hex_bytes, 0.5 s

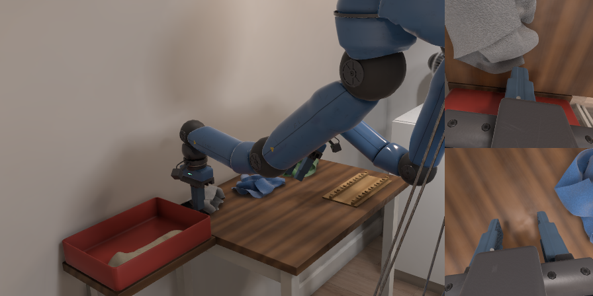R 187 603 1469, -52 82 -25, -43 0 90, 50. L -104 657 1388, 0 100 0, 71 0 -70, 0. Base. Camera 702, -2 33 94, 100 5 0

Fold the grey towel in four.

8008008008008008007867D6771820800800800663800800800
